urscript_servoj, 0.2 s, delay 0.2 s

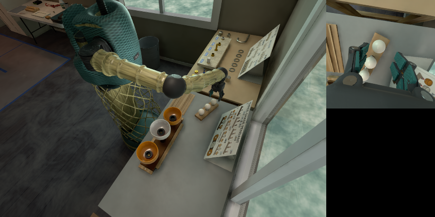R joints 88 7 64 80 -87 -64 -3, 755 150 145, 1 1 -100, 97 -24 1, 68. Torso joints 825. Base. Camera 828 -752 1144, -33 51 -80, 90 43 -10
servoj([1.5431, 0.1249, 1.1240, 1.3985, -1.5236, -1.1144, -0.0571])
rq_move(101)
set_torso([0.825])
set_base([0.000, 0.000, 0.0000])

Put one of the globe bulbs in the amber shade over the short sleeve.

servoj([1.5233, 0.1102, 1.1054, 1.3804, -1.5336, -1.0881, -0.0539])
set_base([0.000, 0.000, -0.0002])
